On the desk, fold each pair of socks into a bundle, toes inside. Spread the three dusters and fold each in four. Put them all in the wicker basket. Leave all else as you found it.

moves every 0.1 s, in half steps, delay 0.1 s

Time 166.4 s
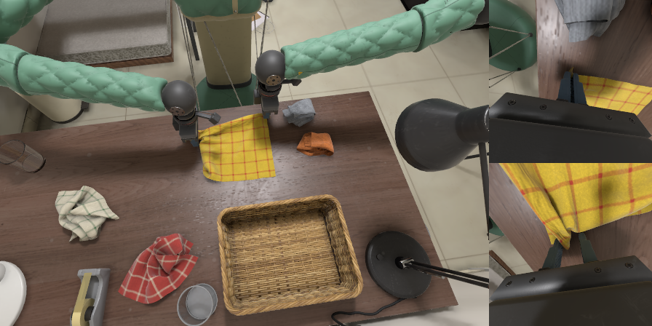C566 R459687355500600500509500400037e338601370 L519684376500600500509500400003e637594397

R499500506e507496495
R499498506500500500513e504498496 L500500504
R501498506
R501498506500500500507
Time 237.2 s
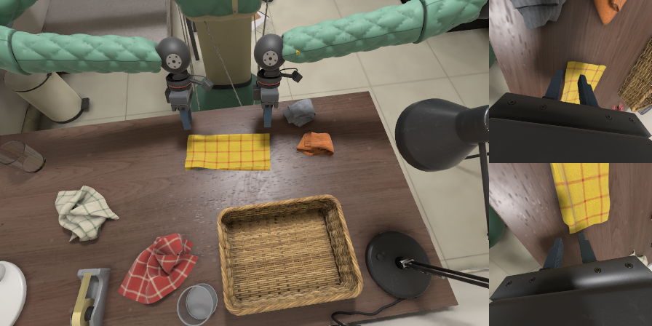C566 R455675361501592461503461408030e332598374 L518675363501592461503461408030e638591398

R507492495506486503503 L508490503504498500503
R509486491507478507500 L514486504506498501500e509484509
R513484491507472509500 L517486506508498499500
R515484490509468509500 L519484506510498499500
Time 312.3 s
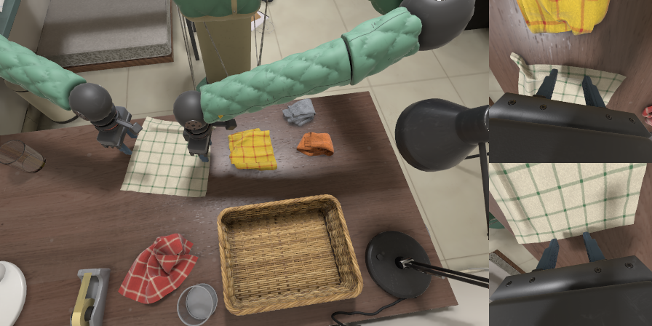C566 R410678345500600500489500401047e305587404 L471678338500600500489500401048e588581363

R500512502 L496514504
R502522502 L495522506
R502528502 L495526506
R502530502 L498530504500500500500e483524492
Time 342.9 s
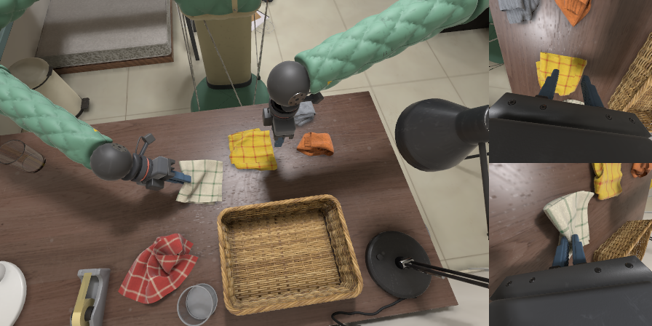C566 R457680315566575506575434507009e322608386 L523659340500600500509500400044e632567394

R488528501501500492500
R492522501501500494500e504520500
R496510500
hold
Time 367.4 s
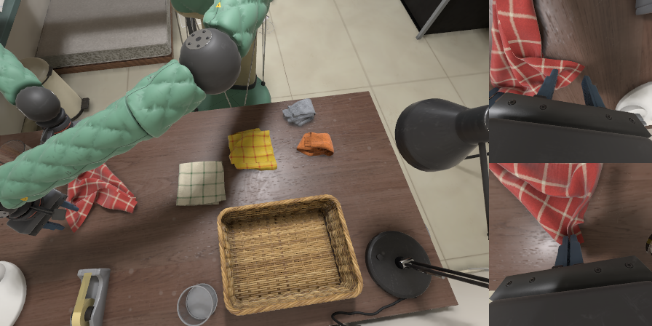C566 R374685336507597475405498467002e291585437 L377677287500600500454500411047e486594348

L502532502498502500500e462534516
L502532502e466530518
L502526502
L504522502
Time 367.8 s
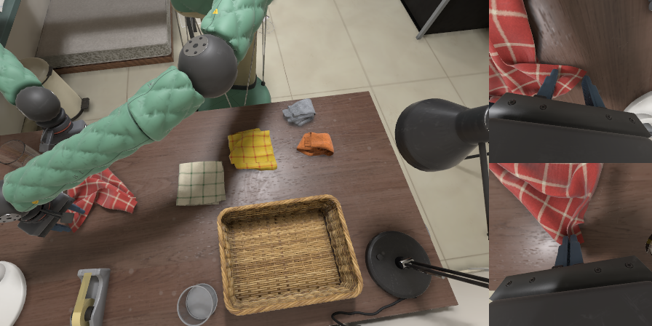C566 R374684336507597475405498467002e291585437 L377685287500600500453500412047e484597349

L504516502
L502508502
hold
hold
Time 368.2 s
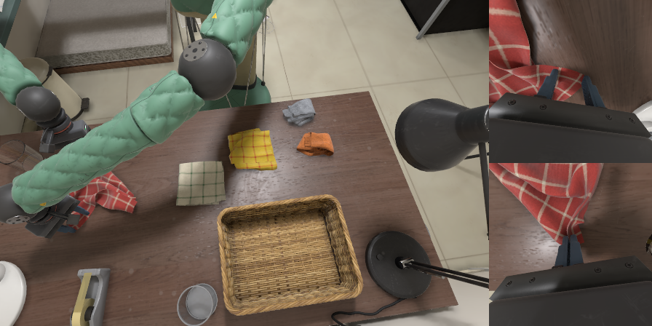C566 R374685336507597475405498467002e291585437 L377688286500600500453500412047e484599350

hold
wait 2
L502498502500500500493
hold
hold
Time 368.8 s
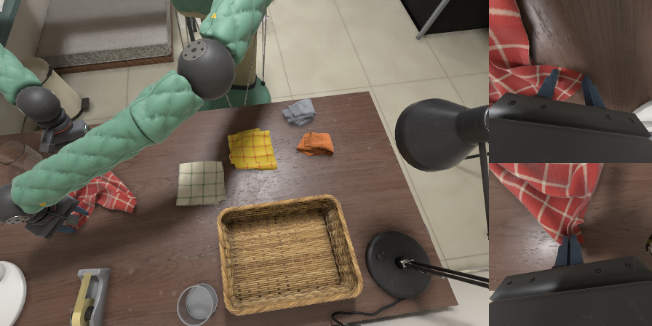C566 R374685336507597475405498467002e291585437 L377688286500600500453500412040e483599350

L504498502
L504498502500500502494
hold
hold
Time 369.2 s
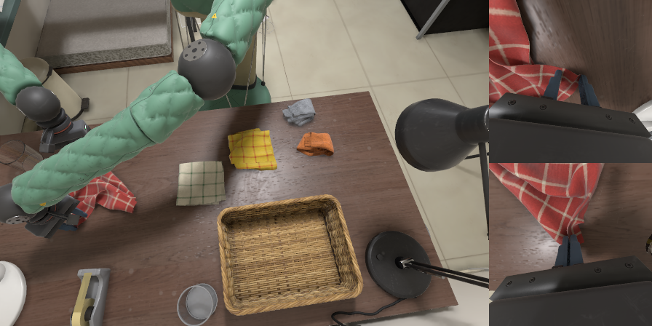C566 R374685336507597475405498467002e291585437 L377688286500600500453500412034e484599350

hold
L502498502500500500495
hold
hold
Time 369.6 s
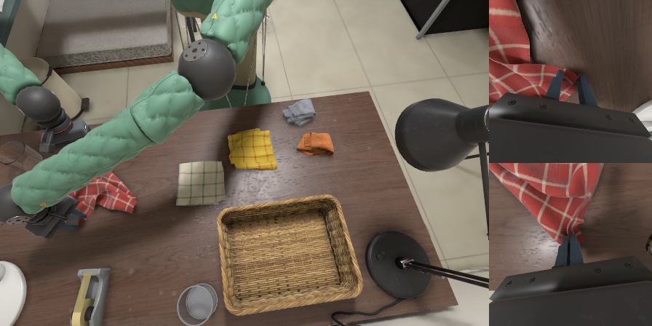C566 R374685336507597475405498467002e291585437 L377688286500600500453500412029e484599350

L504498502
L504498502500500500494
hold
hold
hold
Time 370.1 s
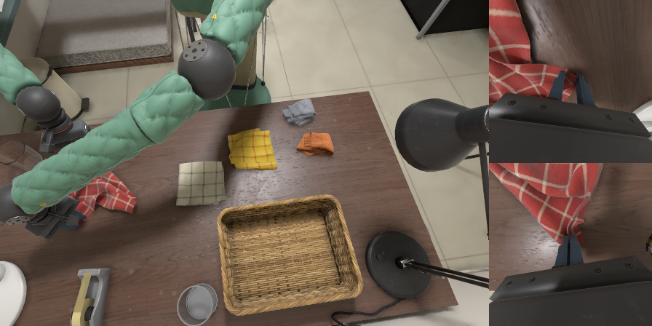C566 R374685336507597475405498467002e291585437 L377688286500600500453500412023e484600350

L504498502500500500494
hold
hold
hold
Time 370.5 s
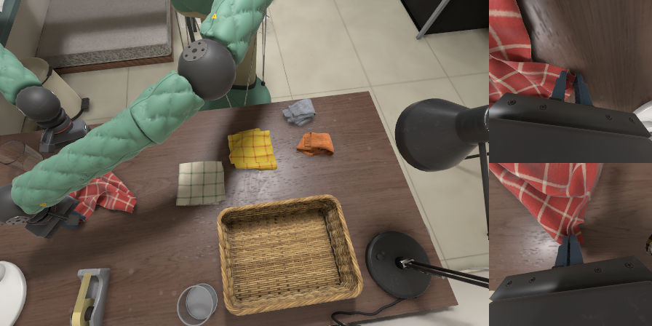C566 R374685336507597475405498467002e291585437 L377688287500600500453500412017e484600350

L502498502498500500494
hold
hold
hold
L504498502500498500496
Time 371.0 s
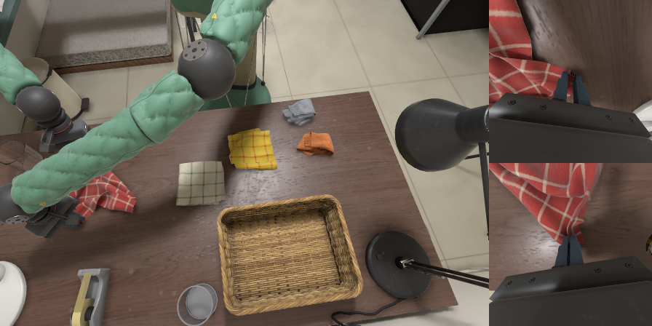C566 R374685336507597475405498467002e291585437 L377688287500600500453500412012e484599350

hold
hold
hold
L502498502500500500495
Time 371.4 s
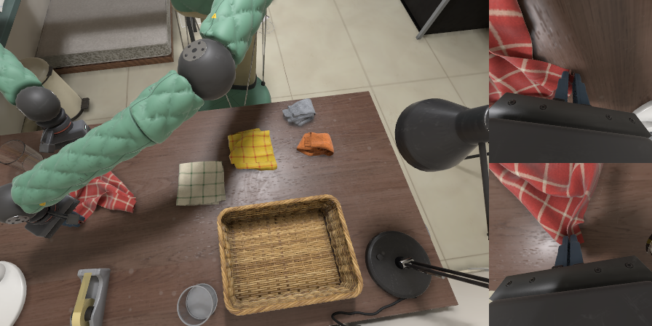C566 R374685336507597475405498467002e291585437 L377688287500600500453500411010e484599350

L502498502500500500495
hold
L504498502
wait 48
R500486502502500502500 L504484502500502500500
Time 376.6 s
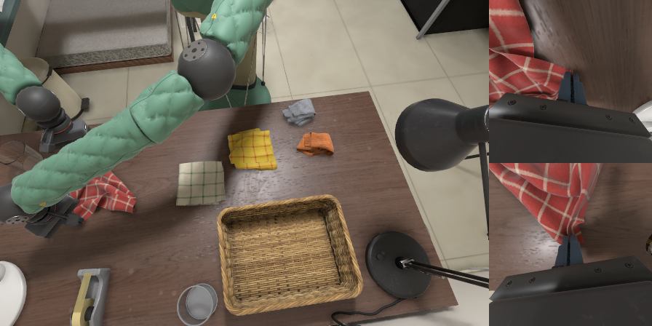C566 R374685336507597475405498467002e291585437 L377688287500600500453500412003e484599350

R500474502504498502500 L506468503
R500462502506494503500 L510450503
R498454504506492503500e503482494 L512442503500502502500e500478500
R494446503506490505500e502478496 L518434504
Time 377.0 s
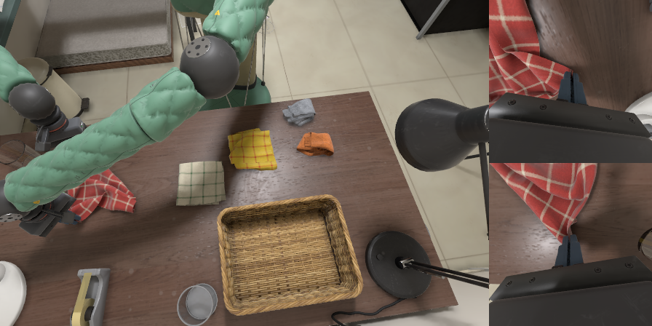C566 R373678336506597478407498464002e291581437 L379680287500600500452500412003e487594348

R491446505506488505500e502478498 L521434506500500500500
R487444505508484505500 L527436509
R485442504508480505500 L533438510500498500500
R485444506506480505500 L539440514
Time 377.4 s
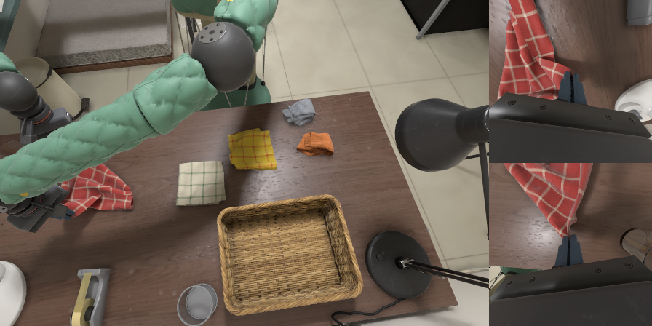C566 R370667337505599484412497453002e290576440 L384667288500600499453499412003e496585345

R485444508506480505500 L542442517502498500500e531474491
R487446511505480507500 L546444517e533472492
R491446509505480507500 L546446519500496500500
R495452509506478505500 L546450521500494500500
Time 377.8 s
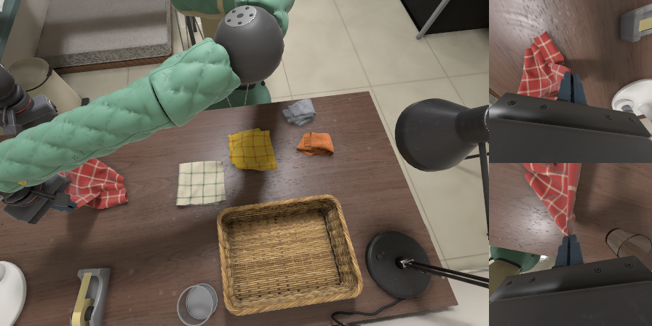C566 R367656339503599488420495440002e289571442 L393656291500600499454499411003e508576342

R497452510506478503500 L544452523500494500500
R499452510506478503500 L543452527502492500500
R501452510506478503500 L545452531502490500500e534476498
R503456510504480502500 L546454535500490500500
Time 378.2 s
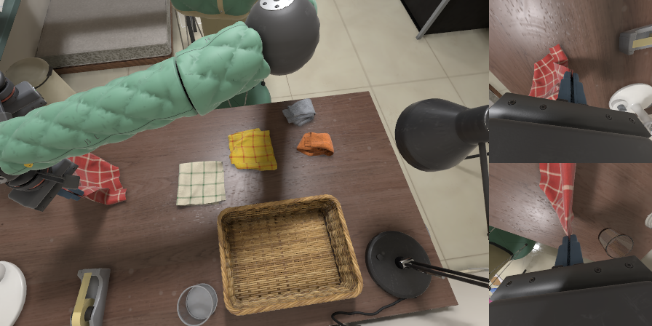C566 R367646340503600493431497428002e289568444 L402646297499600500460500409003e520569341

R503454512504480502500 L548452540500488500500
R505456513504478502500e507482491 L545456543502488500500
R505458511504478502500 L545460545502488498500
R503462510506478503500 L545462547500490498500e538476504
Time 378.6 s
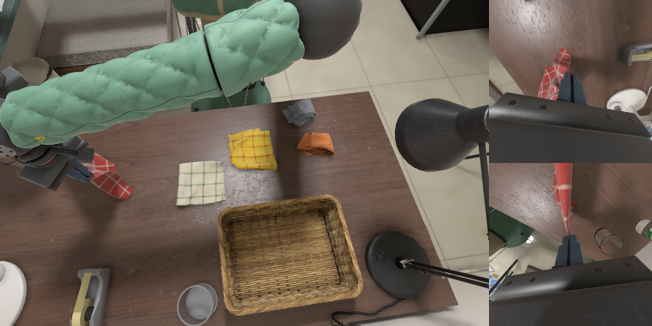C566 R367637343502600495443498418002e289565445 L411637306500600500468500405003e532562341

R503464512506478503500 L541464549500490500500e534478504
R503468512504478502500 L538468553500488500500e534484504
R505472513504478504500 L537474550502488500500e530490503
R504476515504478502500 L534476552502488500500e526492503
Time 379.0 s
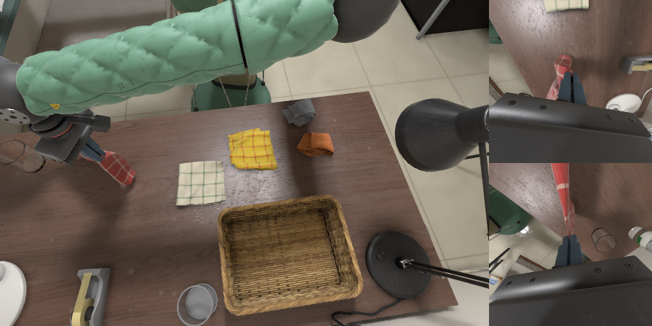C566 R367631345501600499457499410002e289563445 L419631316499600500475499403003e542556343

R504478515504478502500 L532480552500488500500e522488504
R502482514502478502500 L528482554500486498500
R504482515500478500500 L526484555500486498500
R506484515500478500500 L526484559500486500500
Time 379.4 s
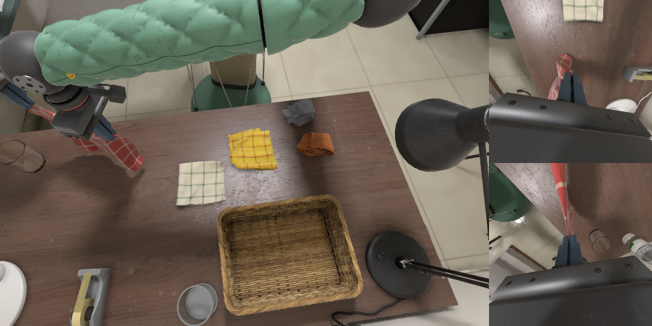C566 R368627347500600500472500404002e289562446 L424628327500600499485499401003e549552344

R506484515500478500500 L525484561500486500500
R508486515500478502500 L525486563502486500500e511488505
R508488517500478502500 L523488567502486498500
R508488519500478500500 L520488569500486498500
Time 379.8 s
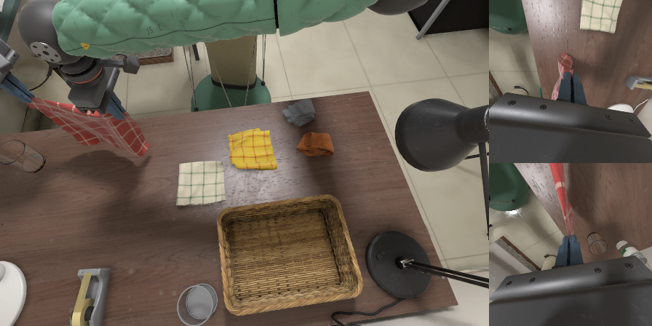C566 R369625350500600500488500401002e289562447 L429625341499600500495500400003e554548346

R508490517500478500500 L516490568500486500500
R508492517502480500500 L514492568500486500500e500492502
R506494515502482502500 L513496562502488498500e496490502
R507496513500484502500 L510496553502490498500
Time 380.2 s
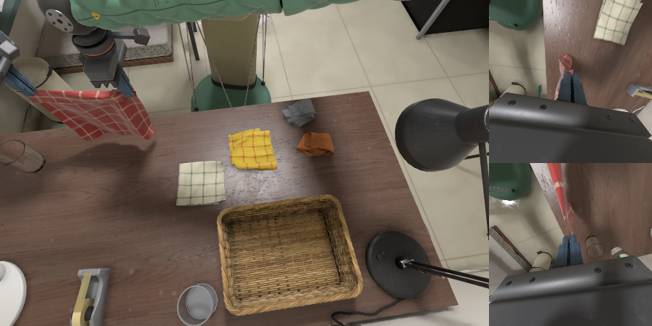C566 R371624354500600501503501400002e288562449 L432624355499600500505500400003e556544348

R505496511500488500500 L507498541500492500500
R503496506500494500500 L505498525
L505498511500498498500
hold
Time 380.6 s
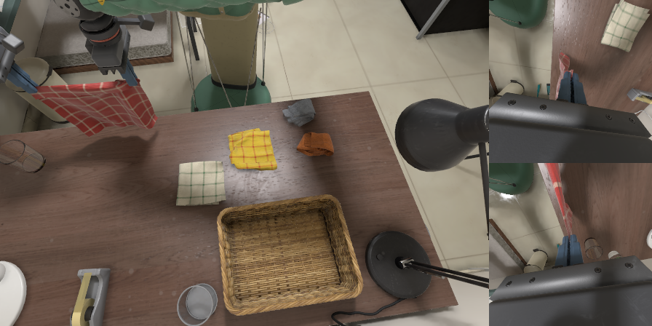C566 R372623355500600501509501400002e288562449 L432624360499600500509500400003e556543348

hold
hold
hold
hold
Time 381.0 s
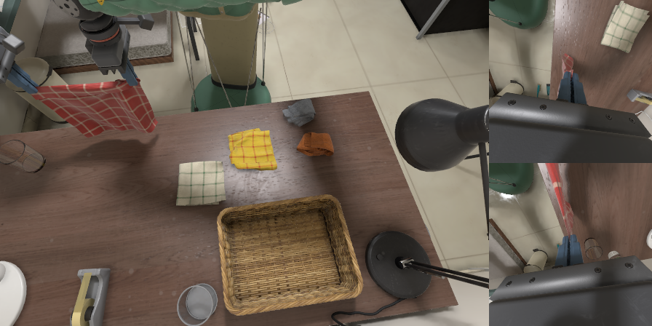C566 R372623355501600501509501400002e288562449 L432624360500600500509500400003e556543348

hold
hold
hold
hold
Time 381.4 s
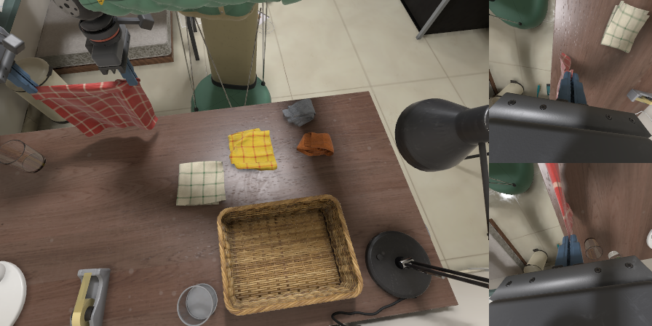C566 R372623355501600501509501400002e288562449 L432624360500600500509500400003e556543348

hold
hold
hold
hold
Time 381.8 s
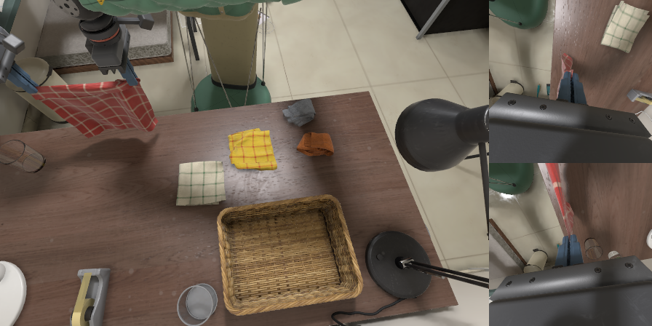C566 R372623355501600501509501400002e288562449 L432624360500600500509500400003e556543348

hold
hold
hold
hold
